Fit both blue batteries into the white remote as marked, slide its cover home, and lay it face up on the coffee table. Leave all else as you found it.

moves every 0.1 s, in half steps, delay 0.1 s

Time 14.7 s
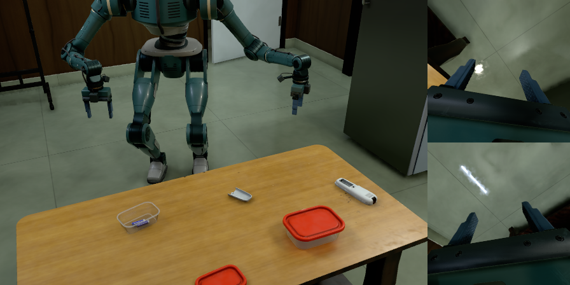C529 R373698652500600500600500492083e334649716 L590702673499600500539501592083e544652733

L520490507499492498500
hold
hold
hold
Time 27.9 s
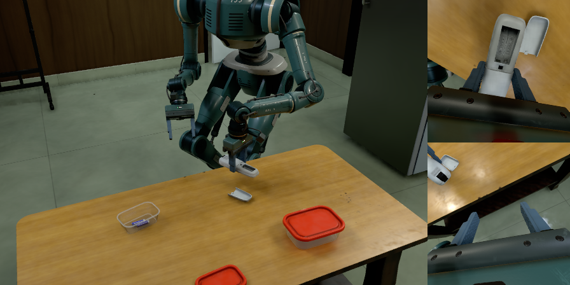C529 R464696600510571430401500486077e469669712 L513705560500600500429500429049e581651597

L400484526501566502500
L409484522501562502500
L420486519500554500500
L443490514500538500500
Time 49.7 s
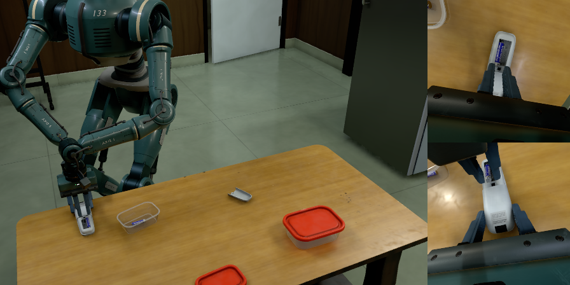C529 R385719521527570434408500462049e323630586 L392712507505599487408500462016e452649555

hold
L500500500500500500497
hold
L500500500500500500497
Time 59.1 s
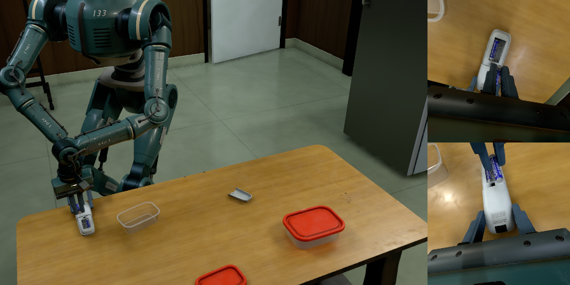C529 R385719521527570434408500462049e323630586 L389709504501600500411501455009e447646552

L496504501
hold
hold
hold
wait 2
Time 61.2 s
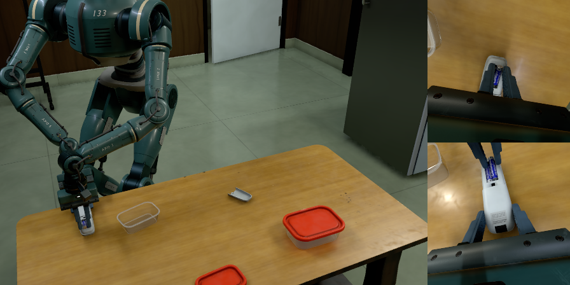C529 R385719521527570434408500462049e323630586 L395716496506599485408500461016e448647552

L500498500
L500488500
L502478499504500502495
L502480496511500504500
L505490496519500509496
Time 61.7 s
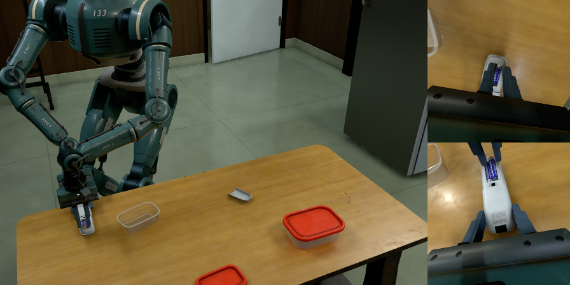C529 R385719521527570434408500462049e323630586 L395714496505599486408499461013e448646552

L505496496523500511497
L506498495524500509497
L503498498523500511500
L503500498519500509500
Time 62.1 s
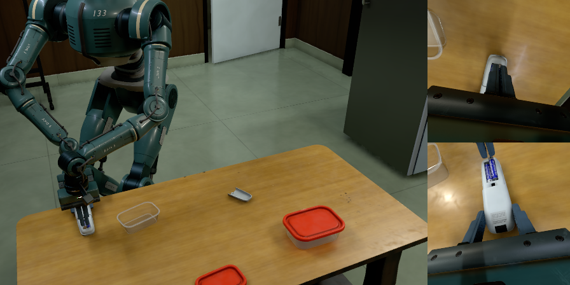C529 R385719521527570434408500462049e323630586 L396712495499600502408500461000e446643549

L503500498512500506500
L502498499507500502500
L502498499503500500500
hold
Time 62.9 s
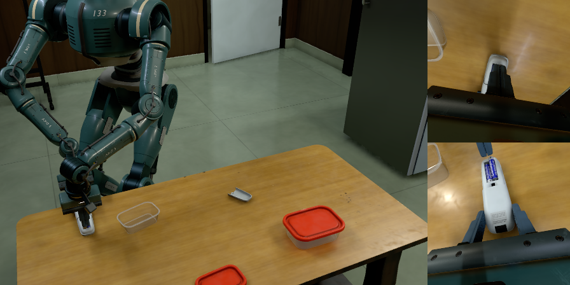C529 R385719521527570434408500462049e323630586 L396713495494599513408499461000e443641547

L496512505
L496512508
L497514510
L497518512
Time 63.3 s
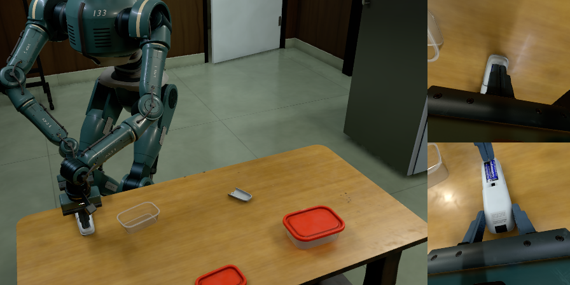C529 R385719521527570434408500462049e323630586 L396715496494599512408499461000e443642548

L497516512
L495518516
L496520518
L496510511
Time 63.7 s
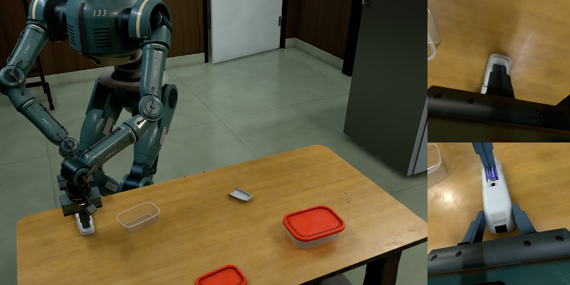C529 R385719521527570434407500462049e323630586 L395717498494599512408499461000e443643549

hold
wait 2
L498502504
L498496504
L498482501
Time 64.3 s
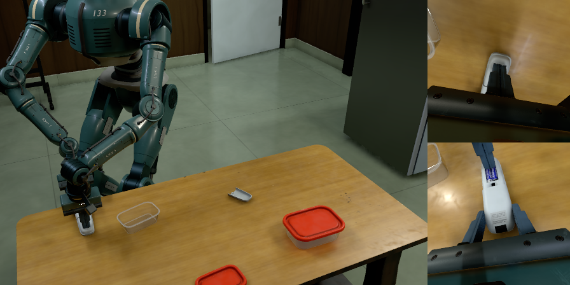C529 R385719521527570434407500462049e323630586 L395717498494599512408499461000e443643549

L502470496
L502472496
L503482498
hold
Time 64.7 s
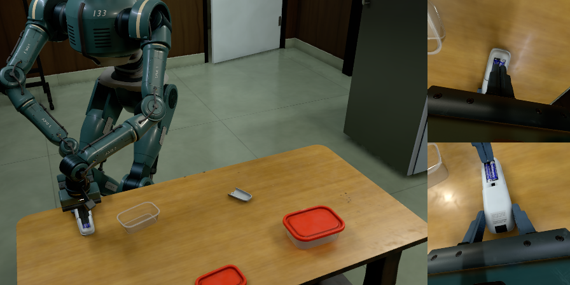C529 R385719521527570434408500462049e323630585 L395712498494599513408499461000e445643549

hold
hold
L501480502500500503540
L505460506498496511540
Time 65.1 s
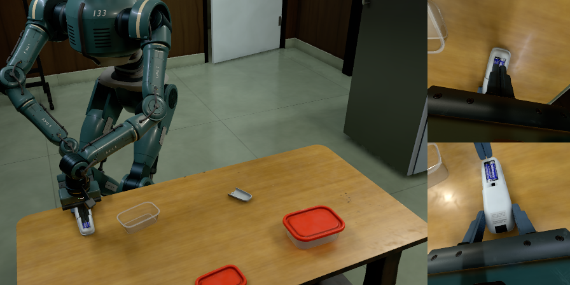C529 R385719521527570434408500462049e323630585 L395711498494599513408499461000e446643548

L515456517493490530540
L525458527488484548540
R500490500 L532454533485480561540
R498470501502500499500 L534446537481478569536e631528610
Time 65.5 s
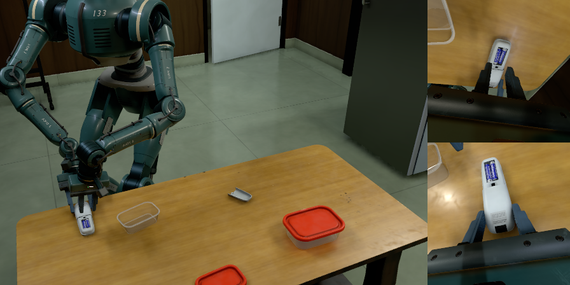C529 R385719521527570434408500462049e323630586 L399702501472596506414478455031e463647555

R489452506512504489500 L538438539479476575500e616522628
R477440519529510471500 L542434536480476577500e592514638
R470432530543514454500 L545430534480474577500e557514642
R472430533553518441500 L548430534480474577500e518524646
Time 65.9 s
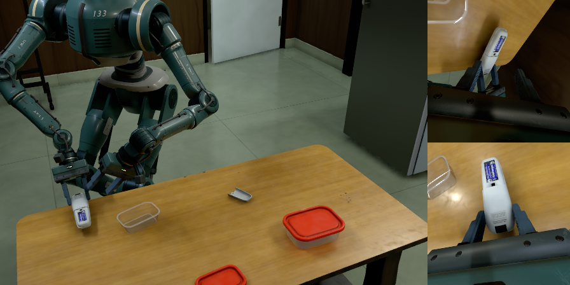C529 R383710523532574441407513466049e315621583 L407689509427567485447431450066e488652581

R485430531556520434500 L542440526481476566500
R498424521555520430500 L529456516484480552500
R512420513554520428500 L508474504489488533500
R528418504550522426500e490480503 L486492495495494516500
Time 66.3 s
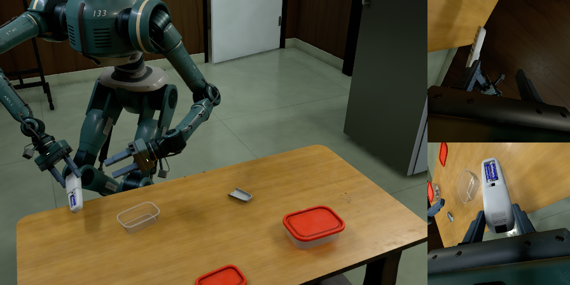C529 R379694530562570464424565495049e305602582 L416676515409523465495410456067e487657607

R545418497546522424500e473534520 L477500489
R557420493541520425500e478558521 L482504493501500502500
R554428490536516434500 L492502496
R542448489524512452500 L496502498
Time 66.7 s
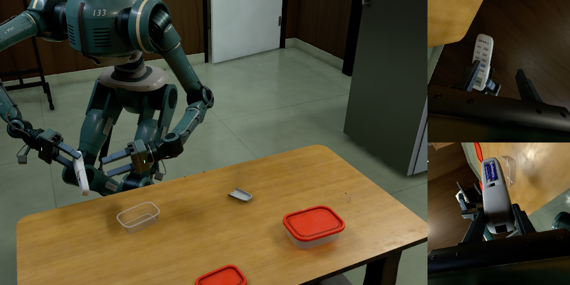C529 R389676529588537471473591531049e302604584 L413675514409515462502409458067e483660608

R524468492511508472500
R510488497503504488500
R502498499
R500502500500500500500
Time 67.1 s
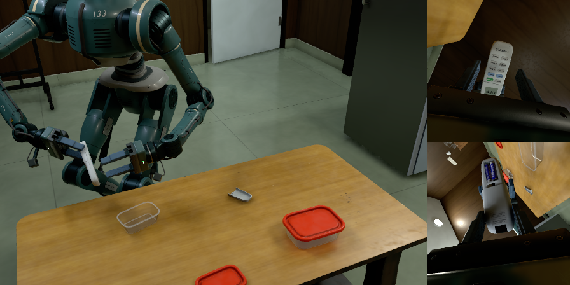C529 R395668528593517469497590543049e302610585 L412675514409515462502409458067e483660607

hold
L499500498
L492502493
L484504489499498498500
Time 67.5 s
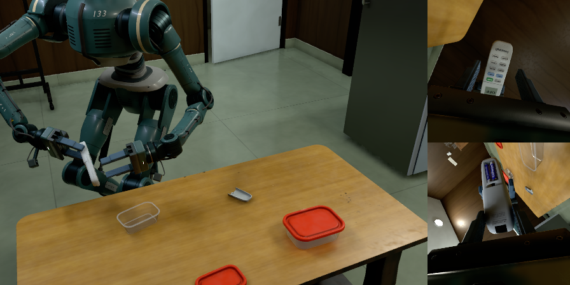C529 R394668528593518469498590543049e303610585 L412675514409515462502409458067e483660607

L478506484
L475506483499498498500
L477504485
L484502492500500500467
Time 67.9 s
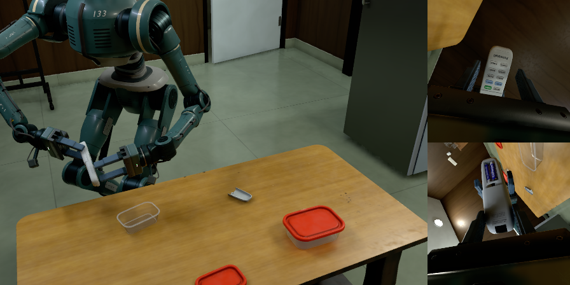C529 R395668528593518469497590543049e303610585 L407677510409516461502409458067e480661604

L493504498
hold
hold
R500500500
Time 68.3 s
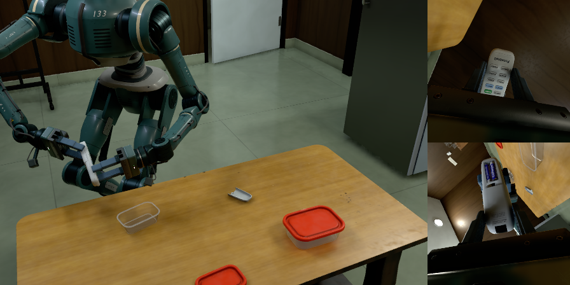C529 R395668528593518469497590543049e303610585 L405677510409516461502409458045e478662603

hold
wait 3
R500500500500500500519
hold
hold
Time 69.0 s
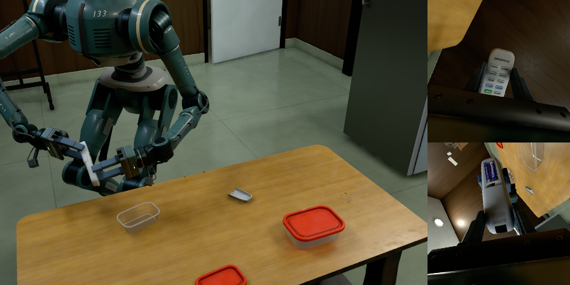C529 R395668528593517469498590543055e303611585 L405677510409516461502409458044e478662603

hold
hold
hold
R494500502 L514498505
R485498506 L537498513502500496500
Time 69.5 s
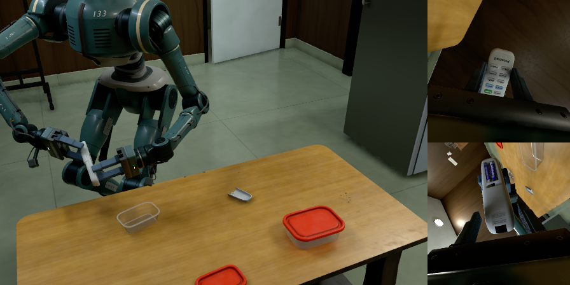C529 R395668528593517469498590543068e303611585 L405677510409516461502409458044e478662603

R468494511 L566506519508498484500
R449490515 L594518520517498465500
R440486519 L610524518524498455500
R440486519 L616526519524496452500e598416495
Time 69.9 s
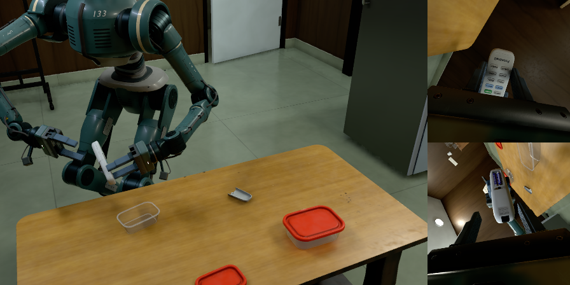C529 R388667530593517469498590543068e297608588 L420679513413531461490413452044e490656606

R456490515e466488525 L617526518524496452500
R478494507e480500517 L620526518524498452500
Re497500502 L621526520524498452500
L621526520524496452500
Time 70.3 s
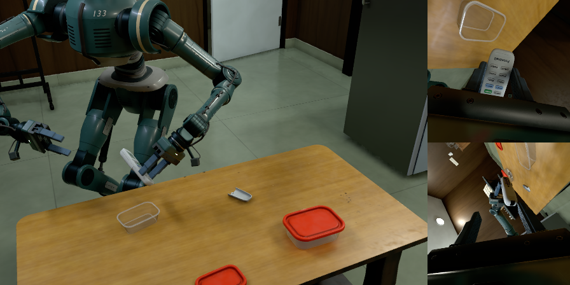C529 R378665533593517468498590543068e290606593 L446684517432566468463431437044e509637604

L621524520526496451500
L625522522526496451500
L628520522525498449500
L628520522525498449500
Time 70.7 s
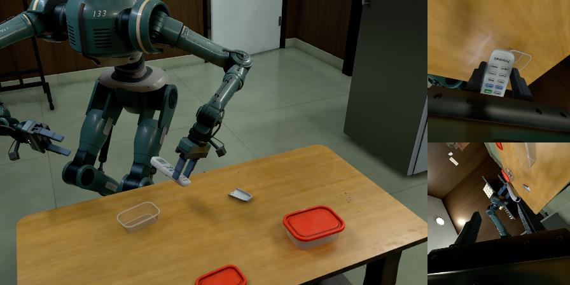C529 R378665533593517469498590543068e290605593 L472689521462590481445461426044e518622601

L616520519522496456500
L597522518518496464500
L569528513514498472500
L536534508
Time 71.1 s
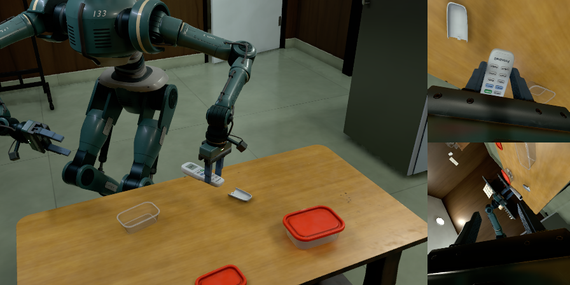C529 R378665533593517469498590543068e290605593 L497693525494600496439493421044e520614596

L512532503502500496500
L503524500
L500512500
hold
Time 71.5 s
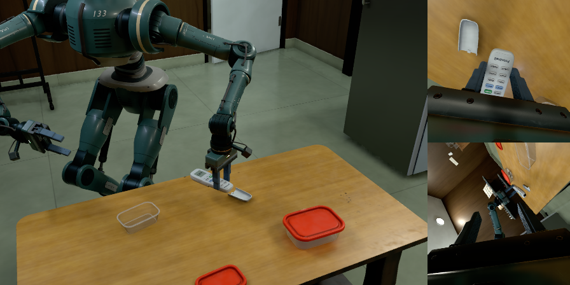C529 R378665533593517469498590543068e290605593 L502700526500600499439500421044e520613592

hold
hold
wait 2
L507506510
L517514523
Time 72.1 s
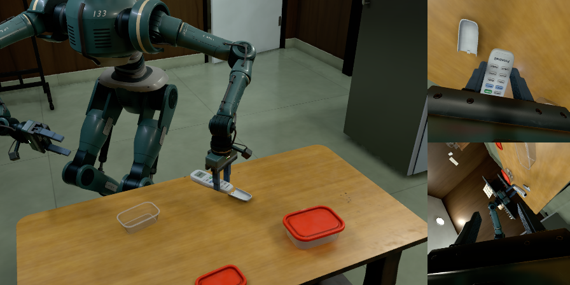C529 R378665533593517469498590543068e290605593 L502700526500600499439500421044e520614592

L531526542
L542536554502502499500
L544538557e495522554
L540534550e492526553
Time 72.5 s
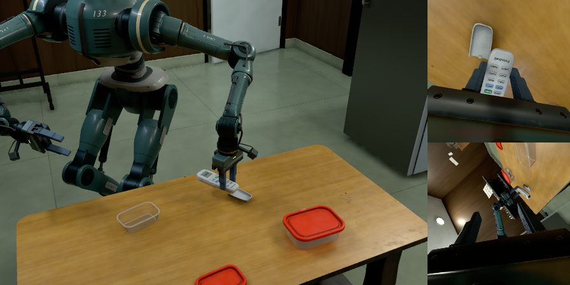C529 R378665533593517469498590543068e290605593 L508706534500600500439500421044e520616600

L528526539
L517514523
R500500500 L508506511
hold
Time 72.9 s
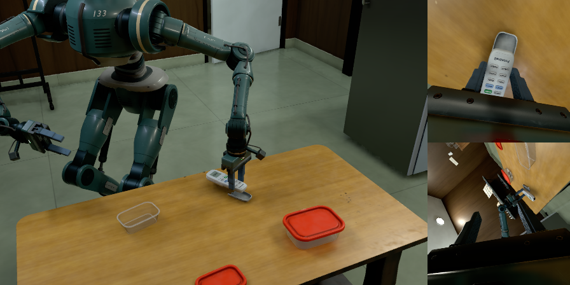C529 R378665533593517469498590543068e290605593 L515711543501600500438501421044e519619608

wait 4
L499498498
hold
hold
hold
L504504489500502503500
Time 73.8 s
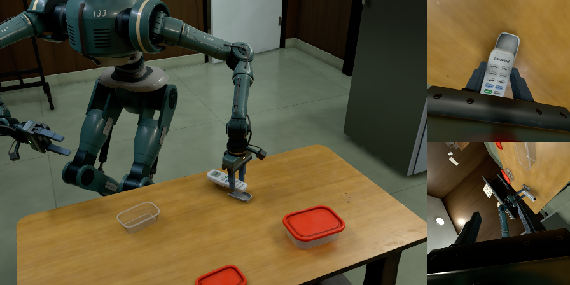C529 R378665533593517469498590543068e290606593 L515712543501600500439501421044e519619608

L509512478501502504500
L510516480502502503500
L509516486
L510514490
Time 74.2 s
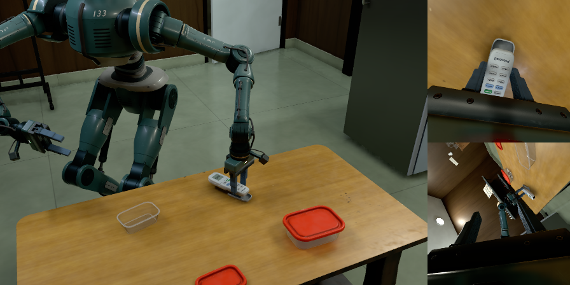C529 R378665533593517469498590543068e290606593 L517714540499600501438500422044e518621604

L510510493
L510506493
L510506493
L506510495
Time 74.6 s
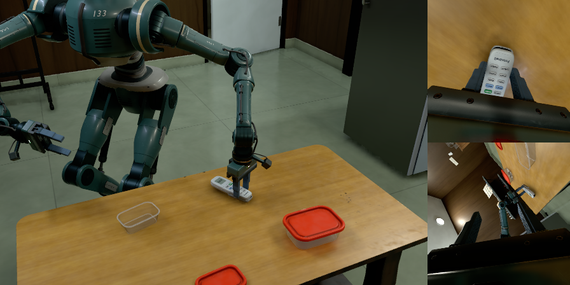C529 R378665533593517469498590543068e290605593 L519716538499600501437500422044e518622602

L503514498
L500516497
L502524499
L504528499
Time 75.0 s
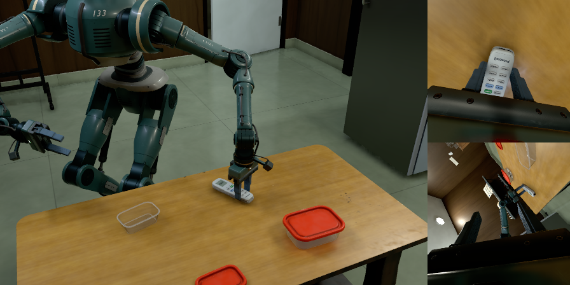C529 R378665533593517469498590543068e290605593 L520718537499600501438500422044e517624600

L506532501
R503502498501500502500 L507536500
L510536497
L512538499
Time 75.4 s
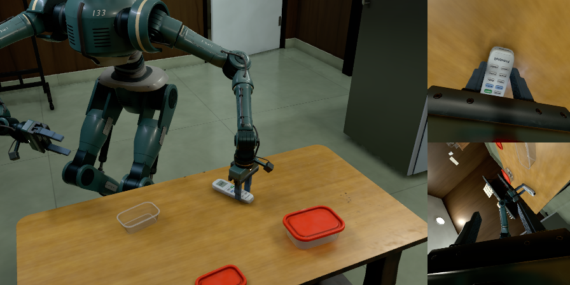C529 R378665534593517469498590543068e291605593 L520718536498600502437500422044e516625599

L511540502
L511540502
hold
L508540507499500498500
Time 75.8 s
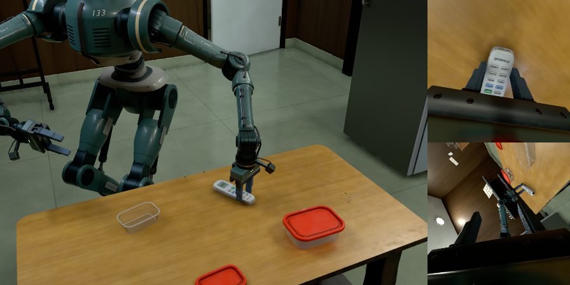C529 R378665534593517469498590543068e291605593 L521718535498600502437500422044e516625597

L506538508
L506530508
L504518509498498497500
L504508509496498495500
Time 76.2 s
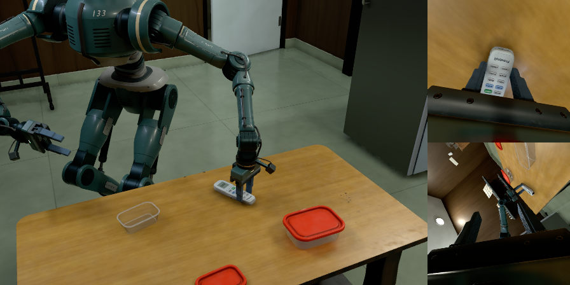C529 R378665533593518469497590543068e291605593 L521718534498600501437500422044e516625598

L503500510
L500498507
L500498503499500498500
hold
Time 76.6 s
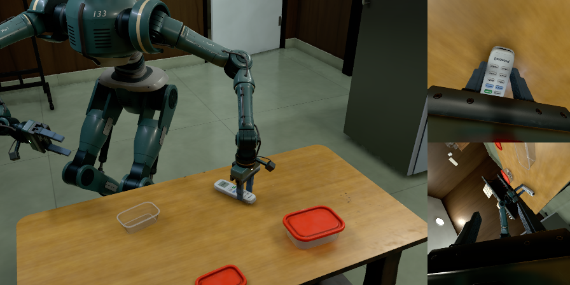C529 R378665533593518469497590543068e291605593 L522718536500600500438500422044e517624600

hold
R500500500
hold
L502504499501500502500
L503510498504500505500
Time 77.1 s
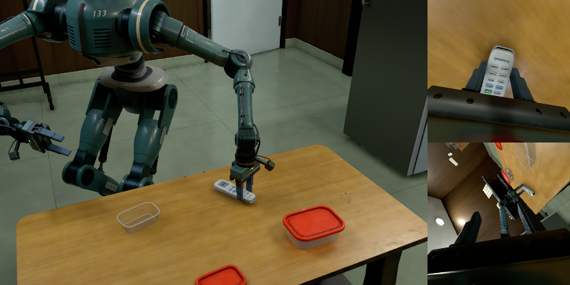C529 R378665533593518469497590543068e290605593 L522718536500600499438500422044e517623600

L500516497
L502524499
L501532502501500502500
L503540500
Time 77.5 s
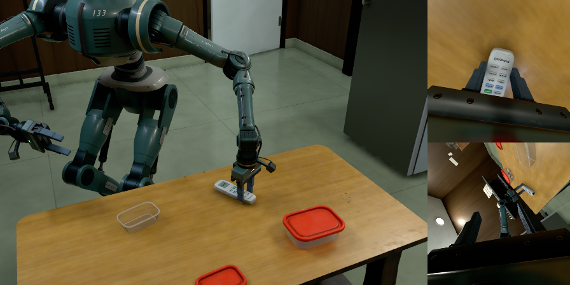C529 R378665533593518469497590543068e290605593 L522718535499600501438500422044e516624598

L504544499
L506546498
L502508499501500502500
hold
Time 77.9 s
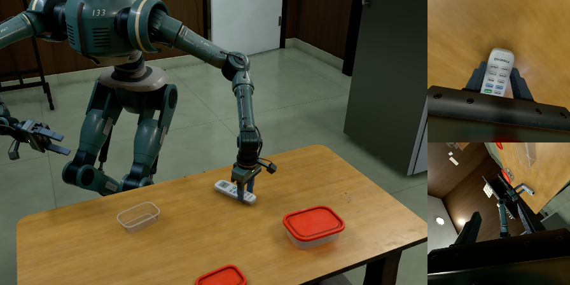C529 R378665534593517469498590543068e291605593 L522718535498600503437501422044e516625596

hold
hold
hold
hold
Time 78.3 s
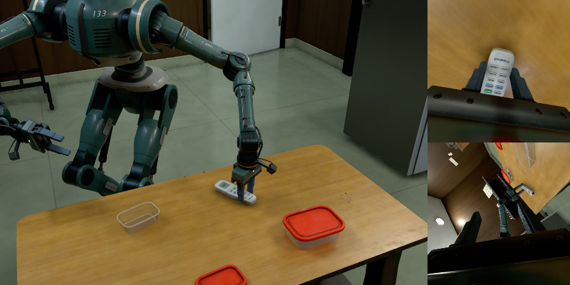C529 R378665533593518469497590543068e290605593 L522718534498600503438501422044e516624597

L500504503
hold
L500502503501500502520
hold
hold
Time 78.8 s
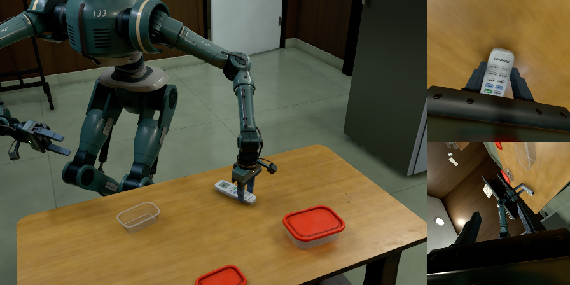C529 R378665533593518469497590543068e290605593 L522718534498600503437501422049e516624597

hold
hold
L500492500
L500480500
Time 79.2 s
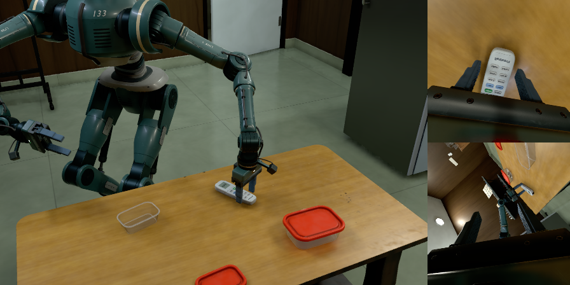C529 R378665533593518469497590543068e290605593 L522718535498600504437501422064e516624597

L500460500
L500444500
L500432500
L500430500e508482524
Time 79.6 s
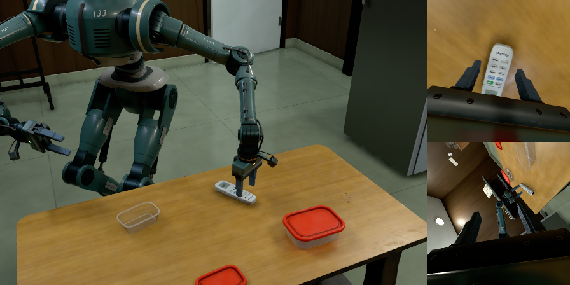C529 R378665533593518469497590543068e290605593 L522710535498600503437501422064e519619599

L499438498e501500524
L502450499e495512521
L502466499e495516516
L500480500e496512508
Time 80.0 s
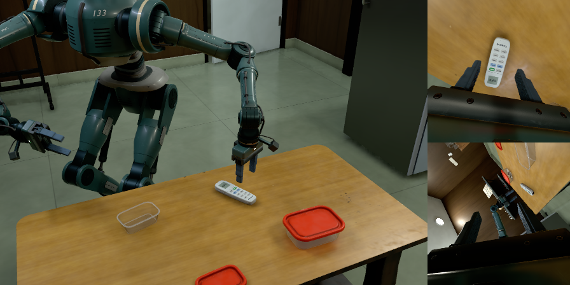C529 R378665533593518469497590543068e291605593 L522696534498600503438501422064e520618604

L500492500e498506504
hold
hold
hold
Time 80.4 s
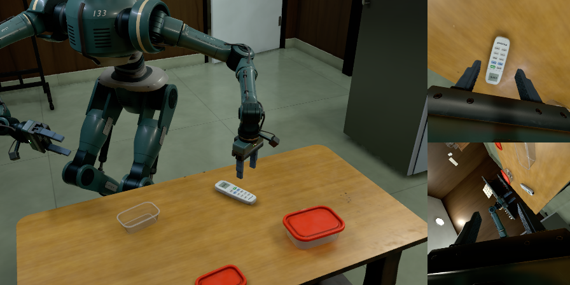C529 R378665533593518469497590543068e291605593 L522693535497600503438501422064e519619605

hold
hold
L501502502
hold
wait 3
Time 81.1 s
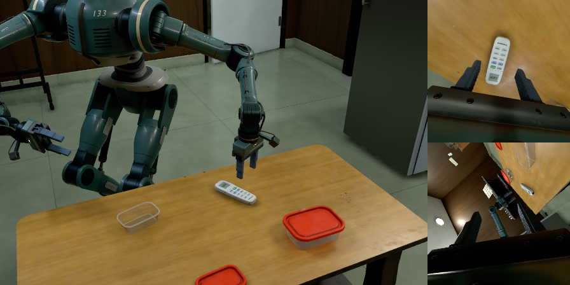C529 R378665533593518469497590543068e291605593 L522693535497600503438501422064e519619606

hold
hold
hold
hold
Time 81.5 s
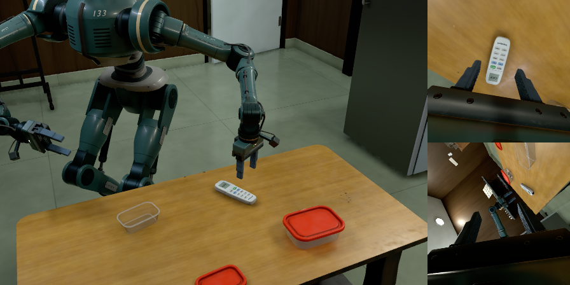C529 R378665533593518469497590543068e291605593 L522693535497600504438501422064e519619606

done
